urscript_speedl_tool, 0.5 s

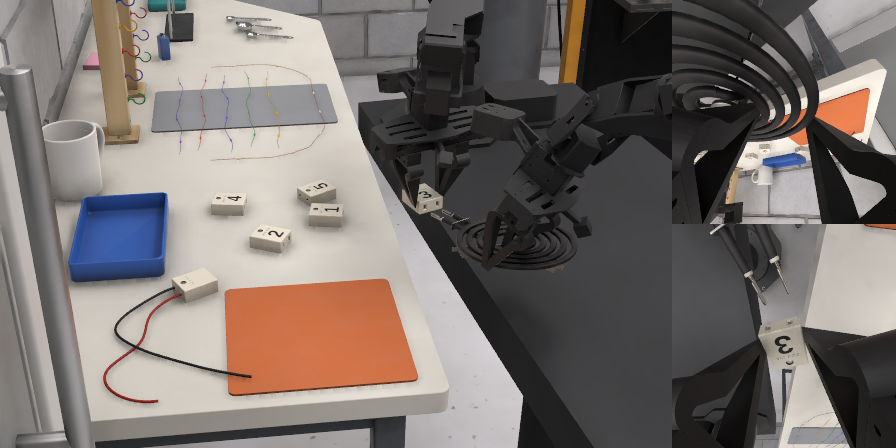R 112 570 1098, -5 99 13, -90 1 -44, 34. L 177 553 920, -46 88 13, -55 -17 -82, 42. Camera 639, 0 49 87, 100 0 0

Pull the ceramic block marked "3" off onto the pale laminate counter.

speedl(in_tool([-0.015, -0.004, 0.020, 0.01, -0.05, -0.19]), a=5) # right
rq_move(161) # right
speedl(in_tool([0.001, 0.006, 0.002, -0.01, 0.01, -0.01]), a=5) # left
rq_move(133) # left
